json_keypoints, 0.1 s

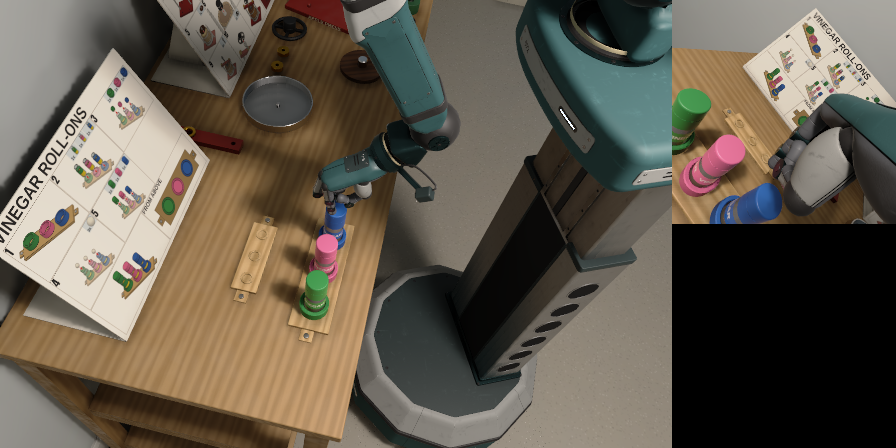R 393 -28 161, 13 -1 -99, 98 -13 13, 0, tips 22 44 80, 18 48 125, 7 44 75. Base. Camera 577 514 987, -18 -52 -84, -97 22 8
{"arm": {"points": [377.8, -25.9, 280.0, 383.6, -26.4, 159.7, 403.3, -29.0, 162.3], "thumb": [21.5, 43.8, 80.3], "index": [17.7, 47.8, 124.6], "middle": [6.6, 43.9, 74.7]}, "base": [0.0, 0.0, 0.000]}

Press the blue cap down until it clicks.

{"arm": {"points": [367.2, -47.8, 262.4, 373.0, -48.6, 142.1, 392.4, -52.6, 144.7], "thumb": [21.4, 44.1, 79.6], "index": [17.6, 47.2, 124.2], "middle": [6.6, 43.9, 74.6]}, "base": [0.2, 0.0, 0.000]}
